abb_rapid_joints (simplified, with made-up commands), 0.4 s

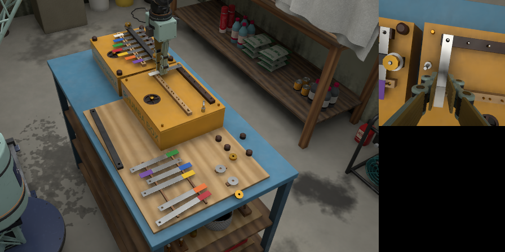R joints 1 33 95 0 53 -1, 821 -8 158, 0 0 -100, 0 -100 0, 20. Torso joints 17. Base. Camera 206 -1215 1072, 39 62 -68, 86 -51 3
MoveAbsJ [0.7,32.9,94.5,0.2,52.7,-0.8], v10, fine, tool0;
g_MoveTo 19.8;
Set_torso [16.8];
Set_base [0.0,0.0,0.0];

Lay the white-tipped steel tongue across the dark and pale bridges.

MoveAbsJ [0.7,33.1,94.9,0.2,52.0,-0.6], v20, fine, tool0;
g_MoveTo 10.2;
Set_base [0.0,0.2,0.0];
